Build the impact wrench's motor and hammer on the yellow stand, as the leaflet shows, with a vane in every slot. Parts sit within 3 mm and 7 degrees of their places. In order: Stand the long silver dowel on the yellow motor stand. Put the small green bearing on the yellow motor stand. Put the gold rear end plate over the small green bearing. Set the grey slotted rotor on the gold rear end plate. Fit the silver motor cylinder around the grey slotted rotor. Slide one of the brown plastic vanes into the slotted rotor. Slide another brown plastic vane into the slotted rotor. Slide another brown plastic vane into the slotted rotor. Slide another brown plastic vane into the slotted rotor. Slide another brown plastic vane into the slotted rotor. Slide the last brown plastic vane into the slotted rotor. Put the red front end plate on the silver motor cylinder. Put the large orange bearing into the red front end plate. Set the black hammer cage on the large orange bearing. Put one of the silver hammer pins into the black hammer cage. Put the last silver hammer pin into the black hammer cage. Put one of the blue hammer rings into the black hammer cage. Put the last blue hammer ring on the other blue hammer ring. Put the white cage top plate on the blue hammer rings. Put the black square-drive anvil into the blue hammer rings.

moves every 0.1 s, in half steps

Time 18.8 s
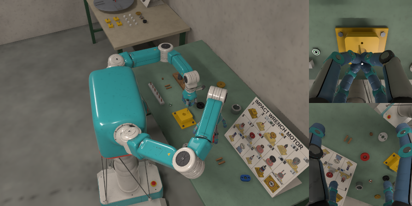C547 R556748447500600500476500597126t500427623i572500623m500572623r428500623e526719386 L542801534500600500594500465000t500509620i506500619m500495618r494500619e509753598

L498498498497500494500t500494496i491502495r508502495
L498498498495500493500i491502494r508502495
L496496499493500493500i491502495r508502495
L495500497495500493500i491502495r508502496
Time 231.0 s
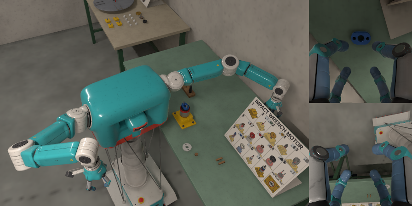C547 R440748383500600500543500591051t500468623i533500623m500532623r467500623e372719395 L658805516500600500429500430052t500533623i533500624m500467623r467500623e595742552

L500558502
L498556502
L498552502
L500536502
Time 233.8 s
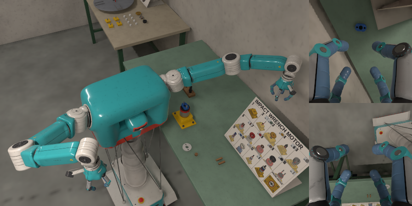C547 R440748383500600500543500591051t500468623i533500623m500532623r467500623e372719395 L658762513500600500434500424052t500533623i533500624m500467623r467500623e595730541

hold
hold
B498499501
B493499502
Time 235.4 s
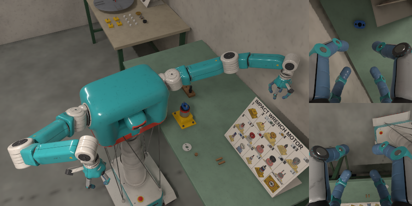C547 R439748385500600500542500591051t500468623i533500623m500532623r467500623e371719397 L656762516500600500435500424052t500533623i533500624m500467623r467500623e593730544

R500498500 L505500503500514500500
L504512501500512500500
L502526502500506500500
L501542504
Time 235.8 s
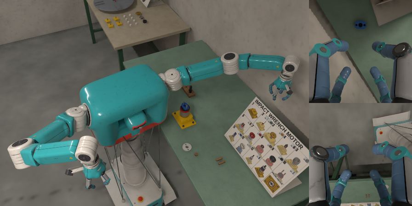C547 R439748385500600500542500591051t500468623i533500623m500532623r467500623e371719397 L657766516500600500429500429052t500533623i533500624m500467623r467500623e594732544

L500552502
L500558502
L500558502
L498558502
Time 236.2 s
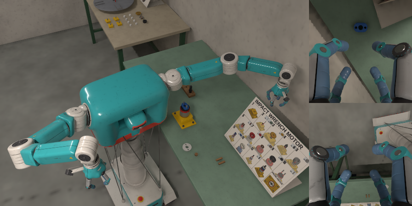C547 R439748385500600500542500591051t500468623i533500623m500532623r467500623e371719397 L658779516500600500429500429052t500533623i533500624m500467623r467500623e594736549

L498558502
L500558502
L500558500
L500558500
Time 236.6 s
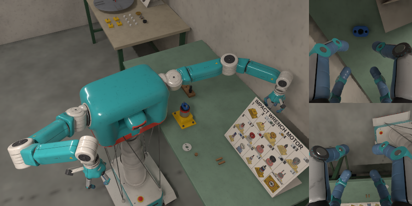C547 R439748385500600500542500591051t500468623i533500623m500532623r467500623e371719397 L658792516500600500429500429052t500533623i533500624m500467623r467500623e594739551

L500558502
L498558502
L498558502500502498500
L500558500
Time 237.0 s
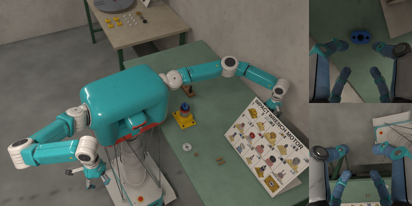C547 R439748385500600500542500591051t500468623i533500623m500532623r467500623e371719397 L658805516500600500429500430052t500533623i533500624m500467623r467500623e595744552

L500558500
L500556502
L500550502
L498538500
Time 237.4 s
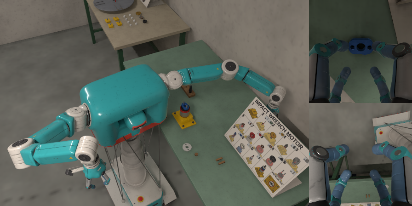C547 R439748385500600500542500591051t500468623i533500623m500532623r467500623e371719397 L658818516500600500429500430052t500533623i533500624m500467623r467500623e595749550

L498522502
L500510500
hold
L498496502
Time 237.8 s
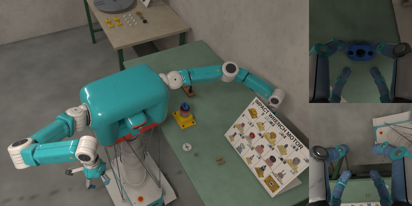C547 R439748385500600500542500591051t500468623i533500623m500532623r467500623e371719397 L658822516500600499429500430052t500533623i533500624m500467623r467500623e596751550

hold
hold
L500510500
L500522498
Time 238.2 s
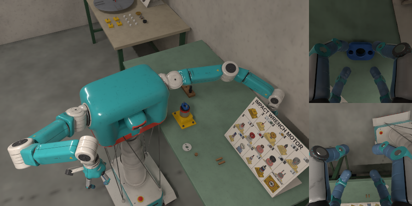C547 R439748385500600500542500591051t500468623i533500623m500532623r467500623e371719397 L658823516500600499429500430052t500533623i533500624m500467623r467500623e596751550

L500524498
L500518502
L498510502
hold
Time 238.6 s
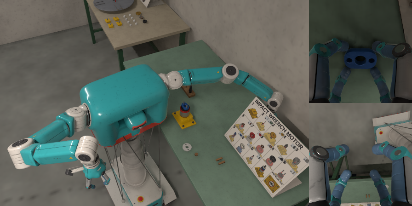C547 R439748385500600500542500591051t500468623i533500623m500532623r467500623e371719397 L658828516500600499429500430052t500533623i533500624m500467623r467500623e596754549

hold
Lt500496500i495500500m500504500r504500500
Lt500495500i494500500m500505500r505500500
Lt500495500r505500500
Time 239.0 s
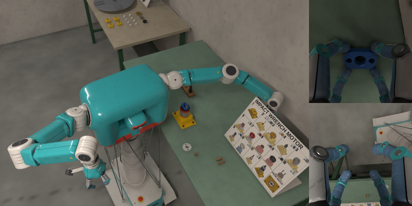C547 R439748385500600500542500591051t500468623i533500623m500532623r467500623e371719397 L658828516500600499429500430047t500530623i530500624m500470623r470500623e596754549

L500496500t500495500i494500500m500505500r505500500
Lt500499500i498500499m500501500r501500500
Lt500496498i492500497m500506498r507500498
Lt500492497i487500495m500512496r513500496
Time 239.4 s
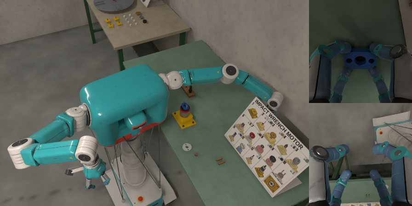C547 R439748385500600500542500591051t500468623i533500623m500532623r467500623e371719397 L658827516500600499429500430043t500528623i528500624m500471623r471500624e596754548

Lt500489496i483500494m500516494r516500494
Li484500494
hold
L500494502
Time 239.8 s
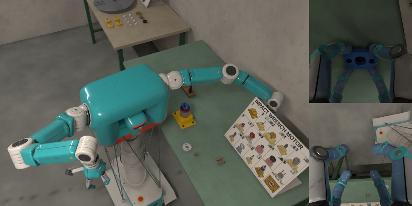C547 R439748385500600500542500591051t500468623i533500623m500532623r467500623e371719397 L658828516500600499429500430041t500527623i527500623m500473623r473500623e596754548

L500484502
L500468500
L498440500
L498414500
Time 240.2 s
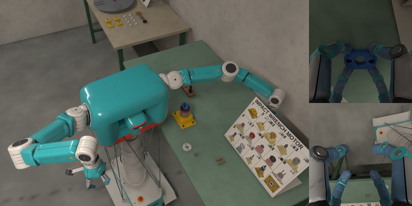C547 R439748385500600500542500591051t500468623i533500623m500532623r467500623e371719397 L658819516500600500429500430041t500527623i527500623m500473623r473500623e595751550

L498392502
L498382500
L500378500
L500378500500500502500
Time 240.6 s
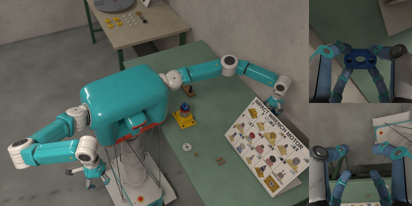C547 R439748385500600500542500591051t500468623i533500623m500532623r467500623e371719397 L658794516501600500429500430041t500527623i527500623m500473623r473500623e594742552

L498380500
L496386499
L490396492500496500500
L484408478500492500500e498466474
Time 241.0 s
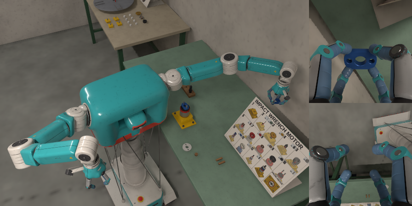C547 R439748385500600500542500591051t500468623i533500623m500532623r467500623e371719397 L657771515500600500430500429041t500527623i527500623m500473623r473500623e594735548

L472422458500488500500
L457432440500484500500
L443434431500480500500
L435430430500476500500
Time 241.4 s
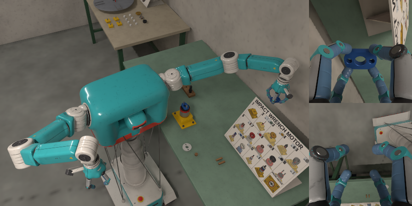C547 R439748385500600500542500591051t500468623i533500623m500532623r467500623e371719397 L647757502501600500440500420041t500527623i527500623m500473623r473500623e593729544

L423442432500474502500
L411458432498472502500
L404484437498470500500
L399506442498468500500
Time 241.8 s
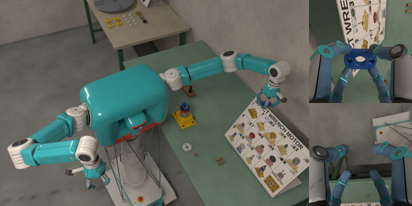C547 R439748385500600500542500591051t500468623i533500623m500532623r467500623e371719397 L628751488501600500458500409041t500527623i527500623m500473623r473500623e592727543

L398522449498468502500
L396532451498470502500
L395534453500470502500e498498502
L395534457500470502500
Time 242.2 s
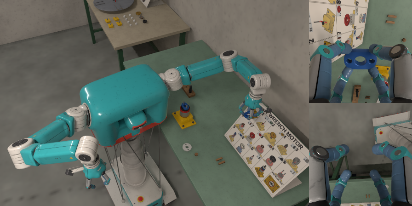C547 R439748385500600500542500591051t500468623i533500623m500532623r467500623e371719397 L606758477501600500479501402041t500527623i527500623m500473623r473500623e592727544

L393534457498470502500
L393536456498470502500
L395534457500470502500
L393534457500468502500
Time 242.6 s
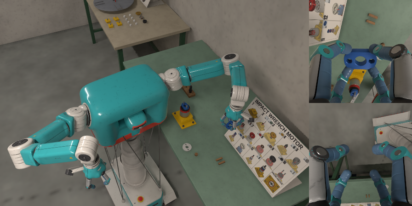C547 R439748385500600500542500591051t500468623i533500623m500532623r467500623e371719397 L583766467500600500501500400041t500527623i527500623m500473623r473500623e593728538

L393532456500468502500
L393532457500470500500e497500434
L395534457500470500500
L395532457498470500500
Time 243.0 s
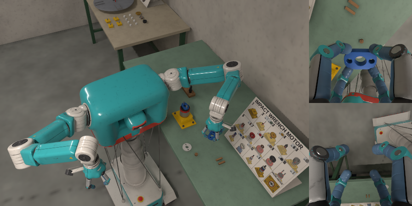C547 R439748385500600500542500591051t500468623i533500623m500532623r467500623e371719397 L561775457500600500524500403041t500527623i527500623m500473623r473500623e593729524

L400532460498472500500
L408528463500474502500
L424522470500478502500
L439518476500482500500
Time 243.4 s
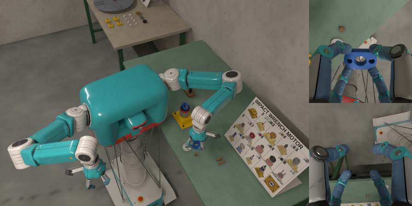C547 R439748385500600500542500591051t500468623i533500623m500532623r467500623e371719397 L543781450500600500540500408041t500527623i527500623m500473623r473500623e589731507

L459510485500488500500
L474504492498492500500
hold
L496496501
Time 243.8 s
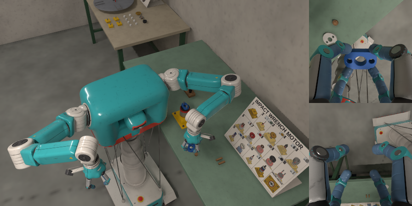C547 R439748385500600500542500591051t500468623i533500623m500532623r467500623e371719397 L538783448500600500545500411041t500527623i527500623m500473623r473500623e587732501

hold
hold
L500496502
B499500506
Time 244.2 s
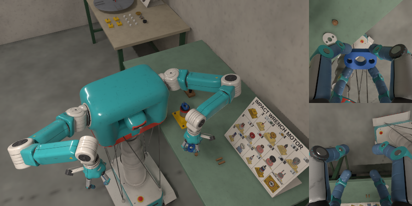C547 R439748385500600500542500591051t500468623i533500623m500532623r467500623e371719397 L538783448500600500545500411041t500527623i527500623m500473623r473500623e587731501

B496500516
B494500528
R499496506 B492501540
L501496504 B490502550
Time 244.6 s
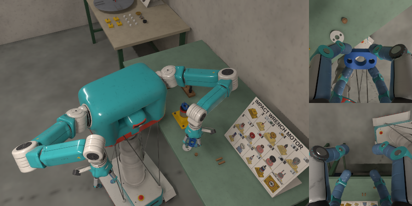C547 R447748387500600500534500594051t500468623i533500623m500532623r467500623e377719393 L540782457500600500552500415041t500527623i527500623m500473623r473500623e585731512

R502498500 B488503561
Li485500495r515500494 B486504571
R500496502 B484505579
L498496502 B484507588
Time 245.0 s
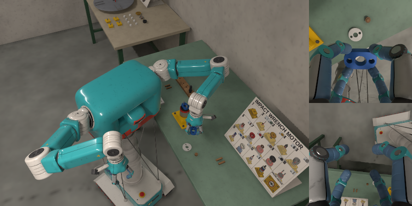C547 R462748391500600500519500598051t500468623i533500623m500532623r467500623e392719387 L543782476500600500565500424041t500527623i527500623m500473623r473500623e578732536

B484509596
B484510601
R500496500 L498496502 B485512603
B486515602
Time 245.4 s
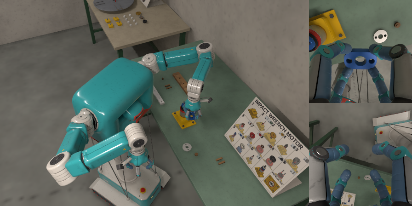C547 R479748399500600500500500600051t500468623i533500623m500532623r467500623e413719381 L542782498500600500578500438041t500527623i527500623m500473623r473500623e564732567

B488516598
R500498500 B489518594
B490520582
B492522571
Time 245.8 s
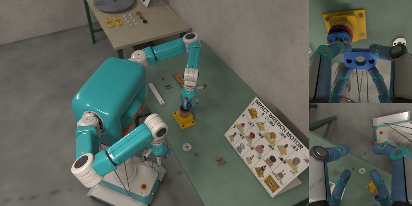C547 R498748411500600500478500598051t500468623i533500623m500532623r467500623e436719379 L538783521500600500590500457041t500527623i527500623m500473623r473500623e546732591

R496498499 L500496498 B494524561
B495526545
B497527529
hold
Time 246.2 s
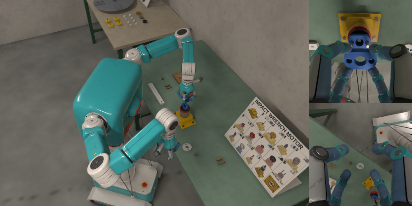C547 R507748417500600500469500595051t500468623i533500623m500532623r467500623e450719379 L536783531500600500594500465041t500527623i527500623m500473623r473500623e535732603

R496496501 L498496500
L498496498
hold
hold
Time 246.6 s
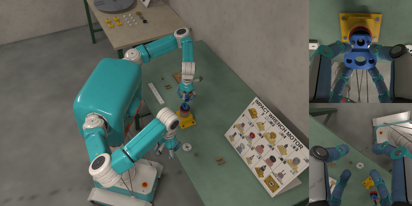C547 R508748418500600500467500595051t500468623i533500623m500532623r467500623e451719379 L536782531500600500594500467041t500527623i527500623m500473623r473500623e534731604

R500498500
L500496500
hold
hold
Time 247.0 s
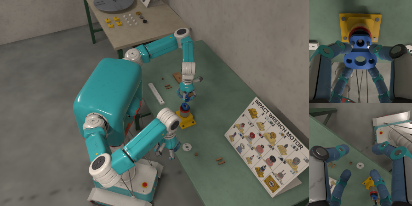C547 R508748417500600500468500595051t500468623i533500623m500532623r467500623e451719379 L536783531500600500594500466041t500527623i527500623m500473623r473500623e534732603

hold
L498502502 B500500500
L498508502500502500500
L499522504
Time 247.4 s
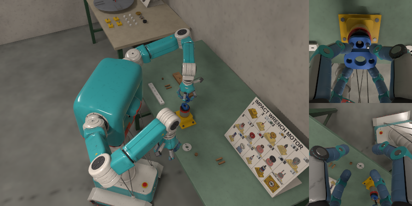C547 R508748417500600500468500595051t500468623i533500623m500532623r467500623e451719379 L537784531500600500594500465041t500527623i527500623m500473623r473500623e535732603

R500498502 L496530503500500500500
L498528502
L498518500
L498506500
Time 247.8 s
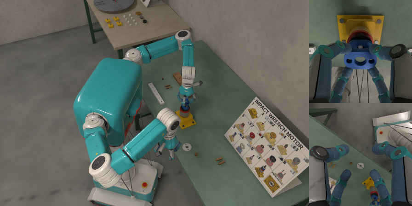C547 R508748417500600500468500595051t500468623i533500623m500532623r467500623e451719379 L537790531500600500594500466041t500527623i527500623m500473623r473500623e535735604

hold
hold
hold
hold
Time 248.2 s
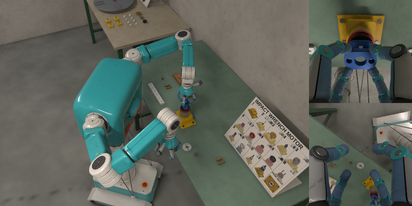C547 R508748417500600500468500595051t500468623i533500623m500532623r467500623e451719379 L536790532500600500594500466041t500527623i527500623m500473623r473500623e535735604

hold
L498498498502502500500
L500500498
R496498499 L500502498
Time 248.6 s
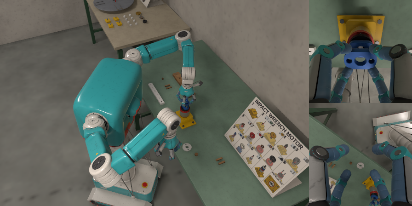C547 R508748417500600500468500595051t500468623i533500623m500532623r467500623e451719379 L537791531500600501594500465041t500527623i527500623m500473623r473500623e535736603

R496496501 L498504498
L496504499
R498496500 L498506498502502500500
L498512500
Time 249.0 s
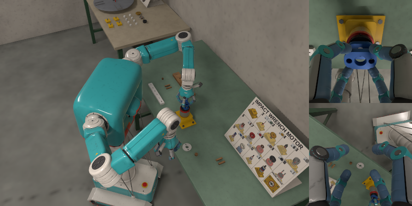C547 R508748417500600500468500595051t500468623i533500623m500532623r467500623e451719379 L536793531500600502593501464041t500527623i527500623m500473623r473500623e536737602

L498518502500500498500
L498516502
L498510502
L498504500
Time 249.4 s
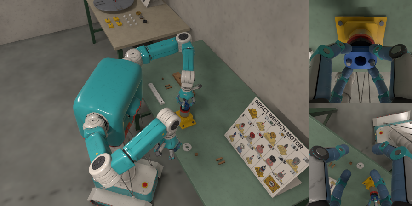C547 R508748417500600500468500595051t500468623i533500623m500532623r467500623e451719379 L536796531501600501594500465041t500527623i527500623m500473623r473500623e536739603

hold
hold
hold
Lt500495498i492500498m500507498r507500498
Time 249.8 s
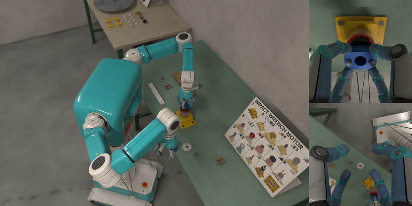C547 R508748417500600500468500595051t500468623i533500623m500532623r467500623e451719379 L536796531501600501594500465041t500527623i528500623m500473622r473500623e536739603

Lt500501500i499500500m500501500r501500500
Lt500502500i501500500m500499500r499500500
R498496500 Lt500502500i503500500m500497500r497500500
Lt500503500i504500500m500496500r496500500
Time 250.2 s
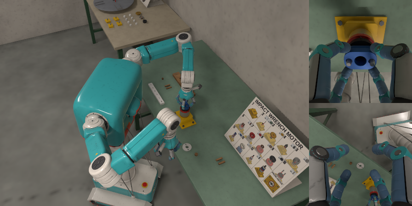C547 R508748417500600500468500595051t500468623i533500623m500532623r467500623e451719379 L536797531501600501594500465046t500530623i530500624m500471623r471500623e536739603

Lt500506500i507500500m500493500r493500500
Lm500495500
Li503500499m500496500r496500500
hold
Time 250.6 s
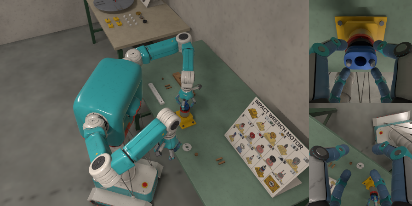C547 R508748417500600500468500595051t500468623i533500623m500532623r467500623e451719379 L536797531501600501594500465057t500535623i535500623m500465623r465500623e536739603

hold
L500488500
L500476500
L499460496
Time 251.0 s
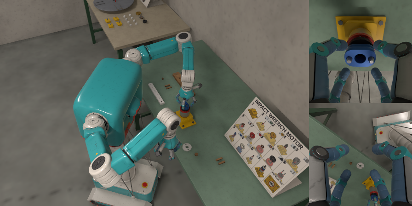C547 R508748417500600500468500595051t500468623i533500623m500532623r467500623e451719379 L537794531501600501594500465057t500535623i535500623m500465623r465500623e536738603

L498448488
L497454472
L498476454500498500500
L501500433500496500500
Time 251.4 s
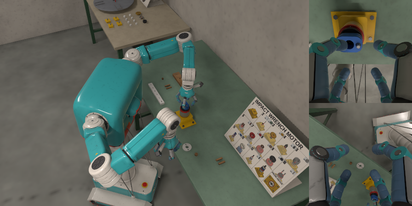C547 R508748417500600500468500595051t500468623i533500623m500532623r467500623e451719379 L537787524501600501594500466057t500535623i535500623m500464623r465500623e537734597

L500522417500496500500
L500538407500496500500
L499554401
L501562398498496498500
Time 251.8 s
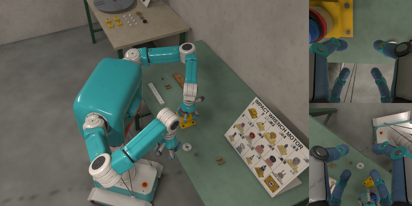C547 R508748417500600500468500595051t500468623i533500623m500532623r467500623e451719379 L537797503500600502595501468058t500536623i535500623m500464623r465500623e540739577

L501568398498496498500
L499568403498496498500
L499566411498496498500
L500562431
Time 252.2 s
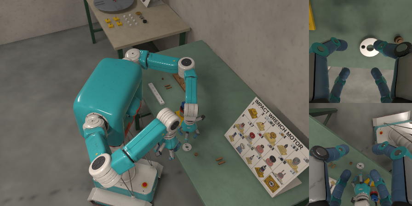C547 R508748417500600500468500595051t500468623i533500623m500532623r467500623e451719379 L538812483500600501596500471058t500536623i535500623m500464623r465500623e537749556

L500560455
L500550478
L501534492
L500516498
